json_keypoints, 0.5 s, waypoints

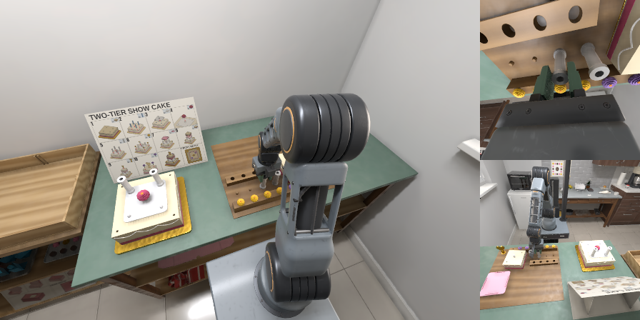R 404 -95 81, 0 0 -100, -2 -100 0, 26. Base. Camera 14 141 683, 63 -21 -75, -32 -95 0
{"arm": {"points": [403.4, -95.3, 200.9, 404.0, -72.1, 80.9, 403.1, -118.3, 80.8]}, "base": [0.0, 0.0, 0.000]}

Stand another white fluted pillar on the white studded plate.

{"arm": {"points": [403.9, -92.3, 224.5, 404.4, -72.0, 104.6, 403.6, -112.3, 104.5]}}
